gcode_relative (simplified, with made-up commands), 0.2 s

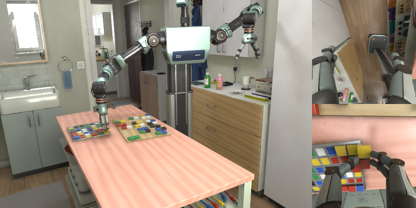R 385 -606 53, 0 1 -100, 98 20 1, 25, tips 0 -21 146, 12 22 146, -12 21 147. L 314 325 392, 0 0 -100, 0 -100 0, 126, tips 0 75 145, 12 -74 147, -12 -74 147. Base. Camera 1838 -603 564, -94 20 -26, 22 98 -4

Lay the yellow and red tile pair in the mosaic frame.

T1 G91 G1 X-1.9 Y-51.3 Z-1.2 A0.1 B-1.1 C0.9 S10.6
